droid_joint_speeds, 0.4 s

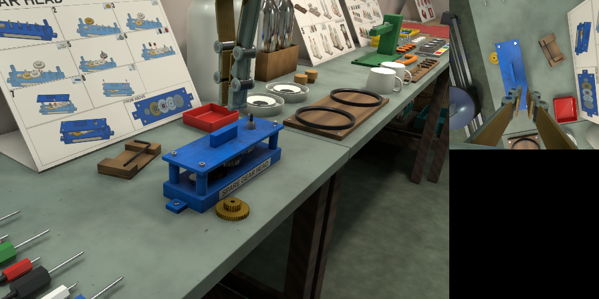R joints -17 56 93 0 31 -55, 841 241 129, 0 0 -100, 95 -30 0, 14. Torso joints 233. Base. Camera 464 774 331, 53 -73 -42, -80 -60 4

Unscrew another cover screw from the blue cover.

[-0.09, 0.03, -0.07, -0.02, 0.05, 1.55, 0.92, 0.000, 0.000, 0.000, 0.000]
